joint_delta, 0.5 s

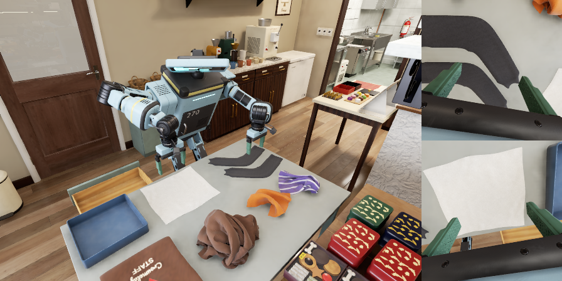R joints -4 121 21 107 113 -73 27, 446 -424 1012, 0 0 -100, 0 -100 0, 110. L joints 98 5 -58 74 63 -113 59, 556 24 975, 0 0 -100, 1 -100 0, 96. Torso joints 423. Base. Camera 1191 -839 1649, -65 56 -51, 65 76 0

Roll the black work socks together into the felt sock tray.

R499500500500500501500500 L522637393576601590532483 B500500500
